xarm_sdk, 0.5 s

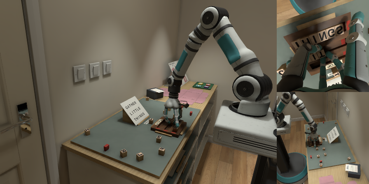R 434 -139 52, -6 19 -98, 95 31 0, 22, tips 0 -19 147, 104 -34 137, 10 14 146, -12 18 146, -104 -34 137. Base. Camera 122 889 566, 45 -84 -30, -88 -48 3
arm.set_servo_cartesian([434.3, -139.2, 52.0, -179.9, -11.4, 108.0])
arm.set_gripper_position(120)
arm.move_thumb(0.0, -19.4, 146.9)
arm.move_index(104.1, -34.1, 136.7)
arm.move_middle(9.6, 13.5, 145.5)
arm.move_ring(-12.4, 17.5, 146.2)
arm.move_little(-104.0, -34.0, 136.8)
base.move(0.0, 0.0, 0.0)

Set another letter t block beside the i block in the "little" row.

arm.set_servo_cartesian([434.4, -139.6, 55.2, -179.8, -11.5, 107.9])
arm.set_gripper_position(134)
arm.move_thumb(0.0, -20.4, 146.9)
arm.move_index(104.5, -34.4, 136.7)
arm.move_middle(9.7, 13.7, 146.0)
arm.move_ring(-13.1, 18.5, 146.2)
arm.move_little(-104.4, -34.3, 136.8)
